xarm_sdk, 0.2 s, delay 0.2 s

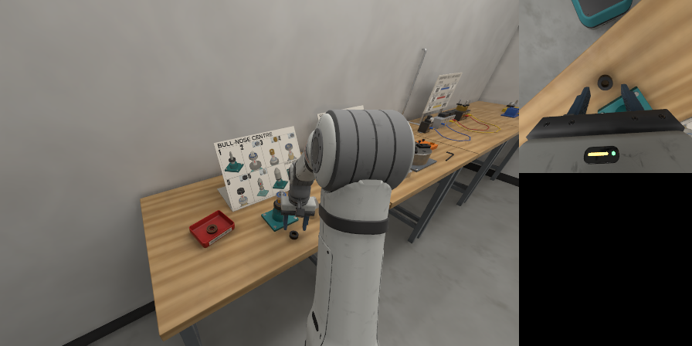R 493 -121 53, 0 0 -100, 27 96 0, 57. Camera 10 129 609, 82 -20 -53, -24 -97 0
arm.set_servo_cartesian([493.2, -120.9, 52.7, 179.9, -0.1, 164.2])
arm.set_gripper_position(441)

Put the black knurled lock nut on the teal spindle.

arm.set_servo_cartesian([493.1, -121.8, 24.4, 179.9, -0.1, 164.2])
arm.set_gripper_position(364)
